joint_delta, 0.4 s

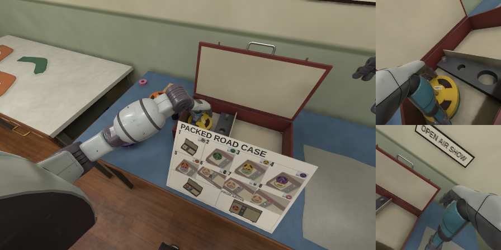R joints 80 55 -32 124 60 -103 47, 637 -274 415, 0 0 -100, 100 0 0, 119, tips 21 -14 152, 30 130 154, 6 130 155. L joints 42 39 -31 116 35 -73 18, 657 165 53, 2 -1 -100, -92 40 -2, 119, tips 21 15 152, 30 -128 154, 6 -126 155. Torso joints 494. Base. Head 23 52. Camera 176 30 653, 57 24 -79, 40 -92 0

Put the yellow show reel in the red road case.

L499498501500495499505500t500501500i500499500m500498500 B500500500
